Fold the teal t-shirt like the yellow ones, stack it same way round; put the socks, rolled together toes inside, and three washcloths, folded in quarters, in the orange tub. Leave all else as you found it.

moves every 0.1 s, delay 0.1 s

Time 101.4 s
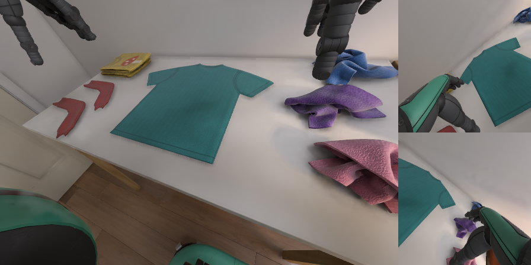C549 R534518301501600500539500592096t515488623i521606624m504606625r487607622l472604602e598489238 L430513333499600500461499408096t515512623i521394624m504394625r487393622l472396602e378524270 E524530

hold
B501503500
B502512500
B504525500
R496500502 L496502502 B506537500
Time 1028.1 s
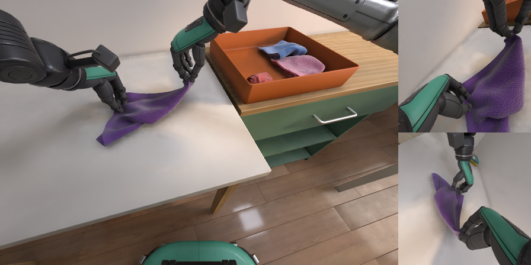C554 R494552340498600510401496514000t516540624i516557625m504552626r487548622l473550609e586521288 L446564328500600503502503400010t515466626i521441626m504442626r487447622l472444610e378516250 E500532

Lm500507499r500505500l501506500
Lt500488496i499507498m501505497r500501500l500502500
Lt502475491i499513496m501506496r500499500
Lt503464483i499519492m501508494
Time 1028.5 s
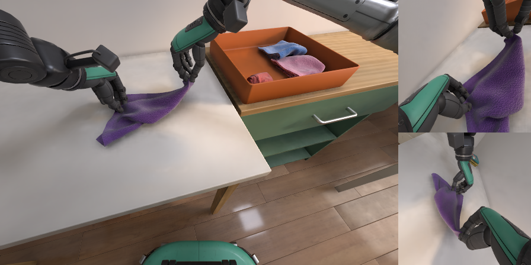C554 R494552340498600510401496514000t516540624i516557625m504552626r487548622l473550609e586521288 L446564328500600502502502400006t516465625i521441626m504447626r487452622l473449610e378516250 E500532

Lt504463481i499520491m501509495
hold
hold
Lt503465482i495518492
hold
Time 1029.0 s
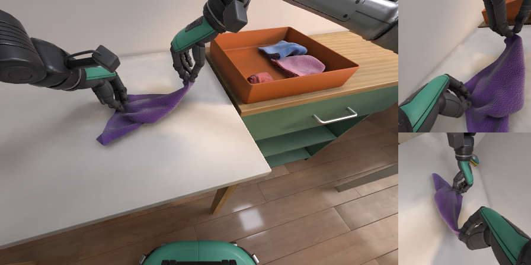C554 R494552340498600510401496514000t516540624i516557625m504552626r487548622l473550609e586521288 L446564328500600502502502400002t517462624i525444625m505445625r487450622l472449610e378516249 E500532

hold
R500500500 Li498519492
hold
hold
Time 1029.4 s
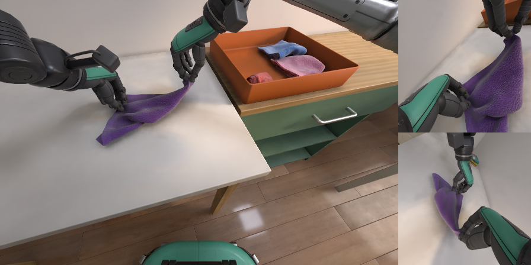C554 R494552340498600510401496514000t516540624i516557625m504552626r487548622l473550609e586521288 L446564327500600502502502400002t515461624i520443625m505445625r487450622l472449610e378516250 E500532

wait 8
L499503500
hold
hold
L499496501
L497492502
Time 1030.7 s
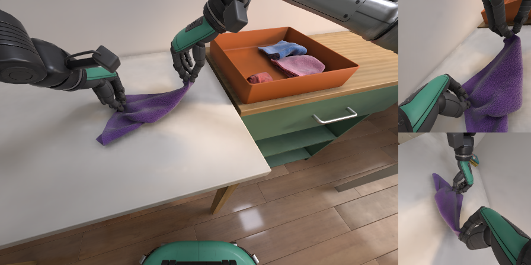C554 R494552340498600510401496514000t516540624i516557625m504552626r487548622l473550609e586521288 L446564327500600502502502400001t515460624i517442625m505446625r487450622l472449610e378516250 E500532

L497488503
L497483502501499500500
L498481503
L498482503
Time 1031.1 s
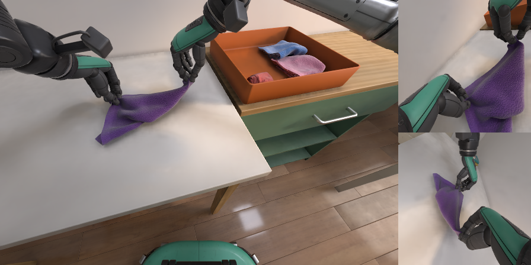C554 R494552340498600510401496514000t516540624i516557625m504552626r487548622l473550609e586521288 L445558328500600503503503400001t515460624i517442625m505446625r487450622l472449610e378515249 E500532

L498484503
L498487502500500501500
L499492501
hold
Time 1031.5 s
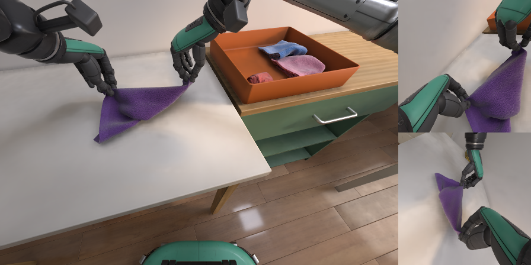C554 R494552340498600510401496514000t516540624i516557625m504552626r487548622l473550609e586521288 L444552330500600503503503400001t515460624i517442625m505446625r487450622l472449610e379513249 E500532

hold
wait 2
R500499500500501500500 L500499499
R500494500499502501500 L500496499501500500500
R499489499499504501500 L500492499
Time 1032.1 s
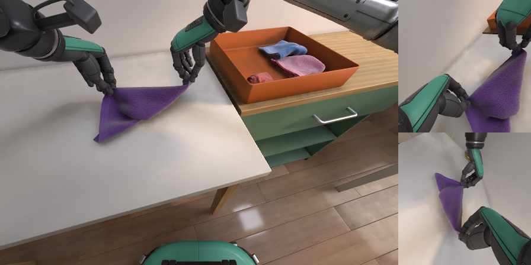C554 R494552340498600510401496515000t516540624i516557625m504552626r487548622l473550609e586521288 L445552330499600503503503400001t515460624i517442625m505446625r487450622l472449610e379512249 E500532

R499486499499505501500 L500490498
R499484499499506501500 L500488498501501500500
R499482499498507501500 L500487498
R498481498498507501500 L500486497501501499500
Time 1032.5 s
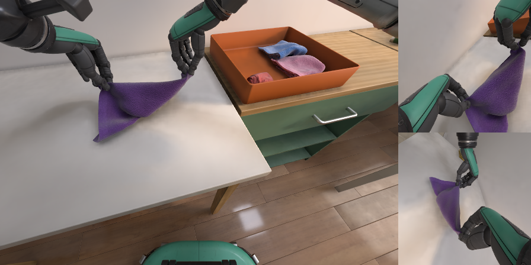C554 R493546340497600508403495523000t515540624i516557625m504552626r487548622l473550609e586518288 L444547329499600504502504400001t515460624i517442625m505446625r487450622l472449610e379512249 E500532

R498479498498508501500 L499485496
R498478498498508501500 L499484495501501500500
R497477498498509502500e498485498 L499484495
R497477497498509502500 L499484495501501500500
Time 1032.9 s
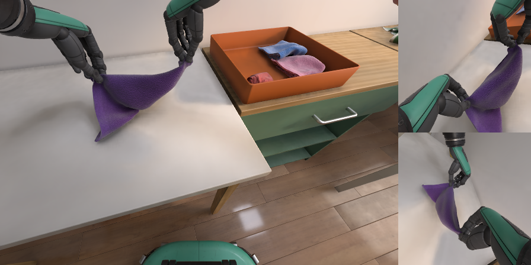C554 R492537339496600505406494534000t515540624i516557625m504552626r487548622l473550609e585514287 L444541327500600506501506400001t515460624i517442626m505446625r487450622l472449610e378511247 E500532

R497476496499509502500 L498483494502501500500
R497477496499509502500 L498483493502501500500
R496477494500509502500 L499483493502502500500e498502496
R496476493501508502500 L499483492502502500500
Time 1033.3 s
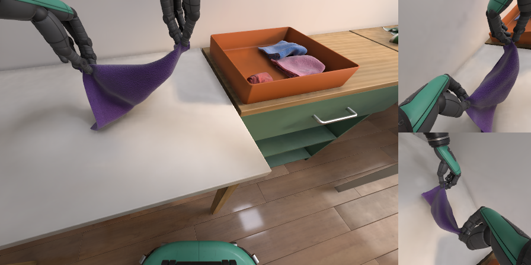C554 R491527338493600503412492547000t515540624i516557625m504552626r487548622l473550609e585508286 L443534325500600508499508400001t515460624i517442626m505445625r487450622l472449610e378510245 E500532

R496476491502508502500 L497483490502502500500
R496477490501509502500 L497483490502502500500
R496478489501509502500e501484493 L497483489502503500500
R496479489502508501500e499482493 L497484489502503500500
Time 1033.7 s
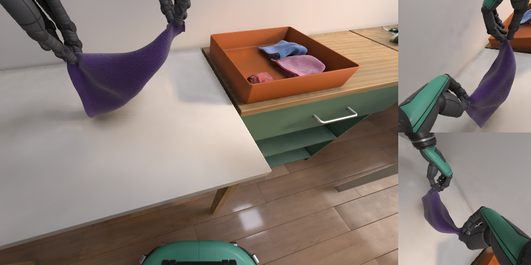C554 R489517334491599506419489558000t515540624i516557625m504552626r487548622l473550609e585503284 L443527321501599512495512401001t515460624i517442626m505445625r487450622l472449610e377510242 E500532

R497479489502507501500 L496485488502502500500
R496481489501507502500 L497486489502502500500
R496482489501507502500 L497486489502502499500
R496484489501507501500 L497487489
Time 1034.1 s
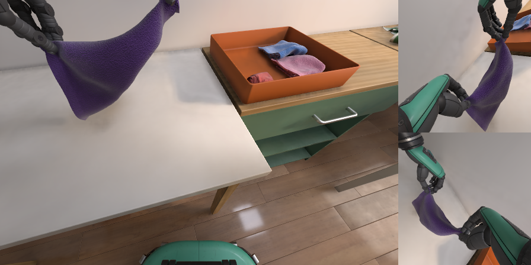C554 R487508330489599509426485566000t515540624i516557625m504553626r487548622l473550609e584496282 L441520316501599515492515401001t515460624i517442626m505445625r487450622l472449610e375511239 E500532

R496485489501506501500 L497488489501501500500
R496487490501506501500 L497489489501502500500
R497488492501505501500 L497490490501502500500
R498490493501504500500 L497492492
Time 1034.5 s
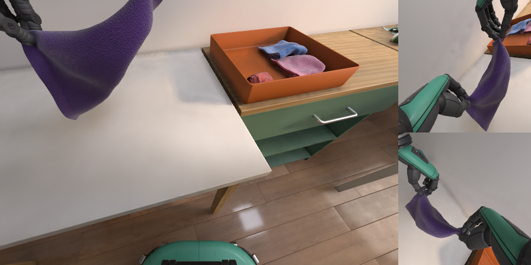C554 R486503326488599512432484571000t515540624i516557625m504553626r487548622l473550609e583492280 L440516312502599516490516402001t515460624i517442626m505445625r487450622l472449610e375512236 E500532

R499494495 L498496495
R499499498500501500500 L500498498
L500499500501500500500
R500500500
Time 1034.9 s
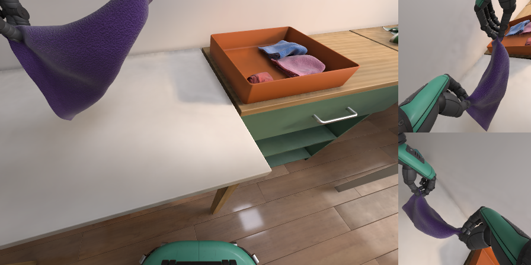C554 R485501324489599513435483574000t515540624i516557625m504553626r487548622l473550609e582490279 L439514310502599517489517402001t515460624i517442626m505445625r487450622l472449610e374513235 E500532

hold
hold
hold
hold
hold
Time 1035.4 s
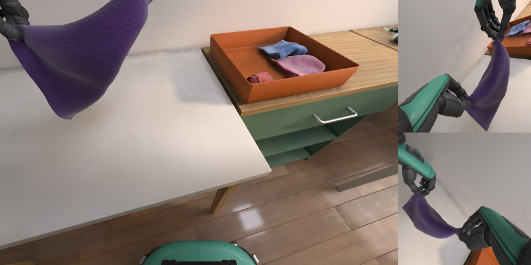C554 R485501324489599513435483574000t515540624i516557625m504553626r487548622l473550609e582490279 L439514310502598518489518402001t515460624i517442626m505445625r487450622l472449610e374513234 E500532

hold
hold
hold
hold
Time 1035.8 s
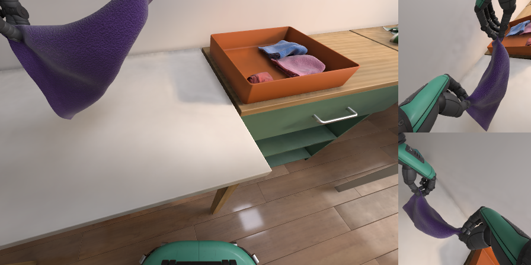C554 R485501324489599513435483574000t515540624i516557625m504553626r487548622l473550609e582490279 L439514310502598518489518402001t515460624i517442626m505445625r487450622l472449610e374513234 E500532

hold
hold
hold
hold
hold
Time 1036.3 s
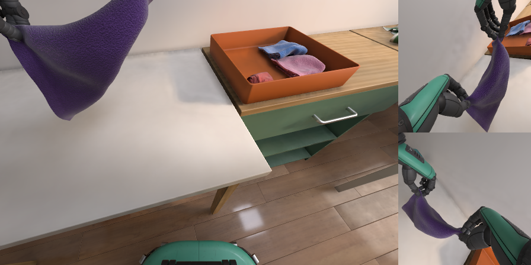C554 R485501324489599513435483574000t515540624i516557625m504553626r487548622l473550609e582490279 L439514310502598518489518402001t515460624i517442626m505445625r487450622l472449610e374513234 E500532

hold
hold
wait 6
R497495512 L497495512
R495490524e485496504 L494490524
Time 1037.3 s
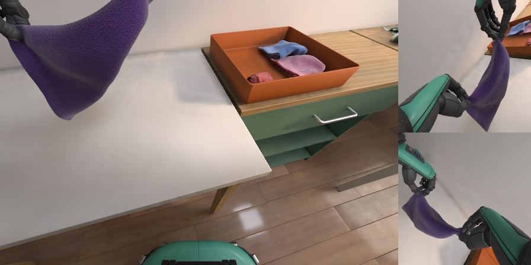C554 R485500324489599513435483574000t515540624i516557625m504553626r487548622l473550609e582490279 L439514310502598518489518402001t515460624i517442626m505445625r487450622l472449610e374513235 E500532

R493488530 L493488530
R494489525 L494490526
R499498504 L499498505
R505506482 L504506482
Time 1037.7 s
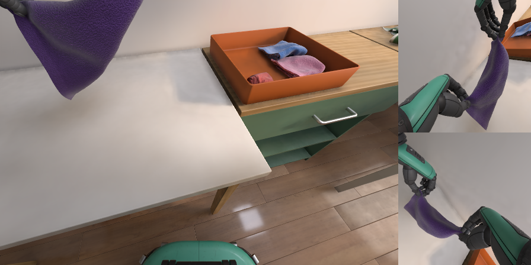C554 R482496335489599512435483574000t515540624i516557625m504553626r487548622l473550609e575489281 L437510321502599517489517402001t515460624i517442626m505445625r487450622l472449610e376508239 E500532

R508509471 L507509470
R506509473 L507509472
R501502494e504498497 L502502494
R496494518 L496494518e503495510
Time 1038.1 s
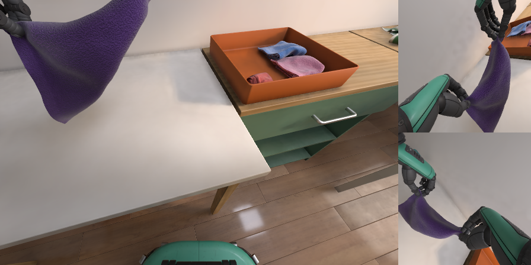C553 R484500325488598513435482574000t515540624i516557625m504553626r487548622l473550609e581490280 L439513312502598518489518402001t515460624i517442626m505445625r487450622l472449610e374512235 E500532

R493489529 L493489530e506490516
R493490526 L493490527e505492514
R499497504 L498497504
R505506481 L504506481
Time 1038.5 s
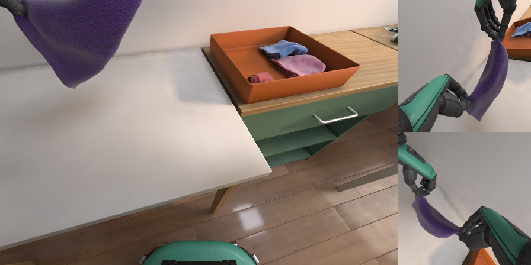C554 R482496335489599512435483574000t515540624i516557625m504553626r487548622l473550609e575489281 L436510321502599517489517402001t515460624i517442626m505445625r487450622l472449610e376509240 E500532

R508510470 L508510470
R507509472 L508509471
R504506483 L504506483
L501503494
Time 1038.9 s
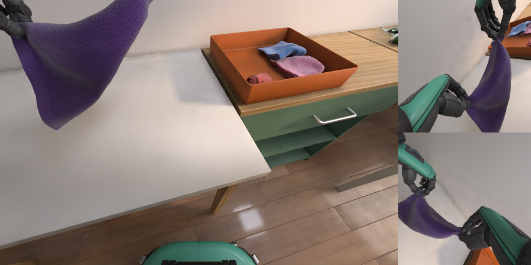C553 R485500326488598513435482574000t515540624i516557625m504553626r487548622l473550609e581490280 L439514312502598518489518402001t515460624i517442626m505445625r487450622l472449610e374513236 E500532

hold
R500500500
hold
hold
